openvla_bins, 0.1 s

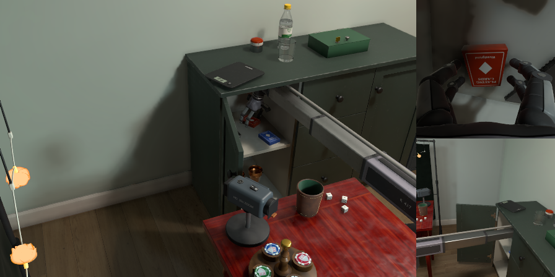R 221 -101 2260, -19 71 68, -66 42 -63, 86, tips 19 -51 147, 18 51 147, -18 51 147, -18 -50 147. Camera 1638, -1 -83 -56

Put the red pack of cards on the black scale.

128 128 128 128 128 128 165 128 130 128 128 126 128 128 126 128 128 131 128
